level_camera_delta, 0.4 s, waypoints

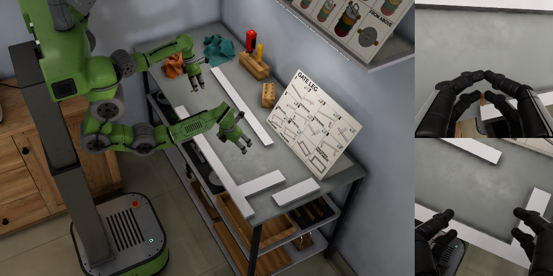R 108 1304 1193, 24 93 29, 77 0 -63, 90, tips 18 -53 147, 18 53 146, -18 53 147, -18 -53 146. L -55 1360 1619, 23 97 -11, 32 -18 -93, 0, tips 18 6 146, 18 -6 146, -18 -11 147, -18 8 147. Base. Camera 1463, -1 73 68, 100 1 0

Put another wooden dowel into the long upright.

R500500500500500500501t500500500i500500500m500500500r500500500 L493509483512488523500t500496498i500505498m500509496r500491496 B500500500
